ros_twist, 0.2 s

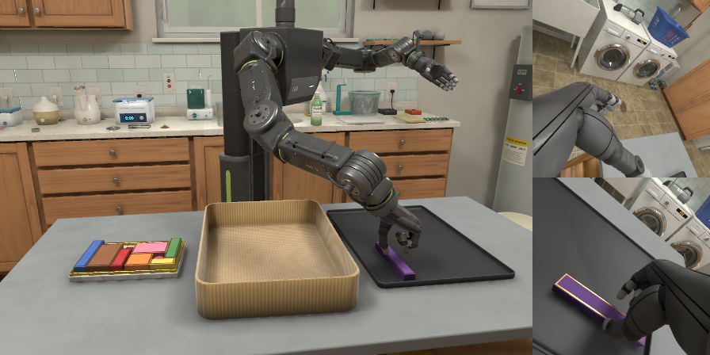R 561 -442 841, -7 8 -99, 78 63 0, 18, tips 13 18 104, 13 60 105, 5 36 62, -8 34 55, -18 33 50. L 510 195 1155, 41 -85 -33, -78 -52 36, 81, tips 13 10 103, 18 -89 104, 3 -89 105, -11 -90 102, -24 -88 86. Base. Camera 728 -1222 1221, -50 82 -29, 85 52 -1

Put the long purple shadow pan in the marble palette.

right_twist: {linear: {x: -0.001, y: 0.000, z: -0.014}, angular: {x: 0.00, y: 0.00, z: 0.00}}
right_gripper: {position: 0.010}
right_thumb: {thumb_x: -0.005, thumb_y: -0.027, thumb_z: 0.011}
right_index: {index_x: -0.008, index_y: 0.012, index_z: 0.010}
right_middle: {middle_x: 0.000, middle_y: 0.005, middle_z: 0.009}
right_ring: {ring_x: 0.000, ring_y: 0.000, ring_z: 0.004}
right_little: {little_x: 0.000, little_y: 0.000, little_z: 0.005}
left_twist: {linear: {x: 0.000, y: 0.000, z: 0.000}, angular: {x: 0.00, y: 0.00, z: 0.00}}
left_gripper: {position: 0.081}
left_thumb: {thumb_x: 0.000, thumb_y: 0.000, thumb_z: 0.000}
left_index: {index_x: 0.000, index_y: 0.000, index_z: 0.000}
left_middle: {middle_x: 0.000, middle_y: 0.000, middle_z: 0.000}
left_ring: {ring_x: 0.000, ring_y: 0.000, ring_z: 0.000}
left_little: {little_x: 0.000, little_y: 0.000, little_z: 0.000}
cmd_vel: {linear: {x: 0.000, y: 0.000}, angular: {z: 0.00}}
